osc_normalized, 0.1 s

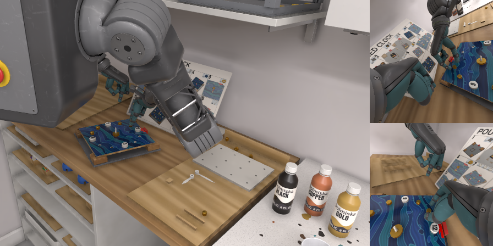R 559 -42 959, -14 38 -91, 94 35 0, 14, tips 16 28 124, 15 67 126, 7 45 65, -11 42 58. L 637 38 1007, 1 -3 -100, -15 99 -4, 0, tips 21 -44 80, 18 -48 125, 7 -44 74, -10 -40 66. Base. Camera -503 -438 1522, 88 15 -45, 20 -98 6

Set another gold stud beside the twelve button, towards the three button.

[-0.040, -0.091, 0.045, -0.020, -0.004, 0.028, 0.67, 0.000, 0.000, 0.000, 0.000, 0.000, 0.000, 0.000, -0.004, 0.030, 0.000, -0.006, 0.012, -0.087, -0.073, -0.002, -0.082, -0.001, 0.015, 1.00, 0.000, 0.000, 0.000, 0.000, 0.000, 0.000, 0.000, 0.000, 0.000, 0.000, 0.000, 0.000, 0.000, 0.000, 0.000]
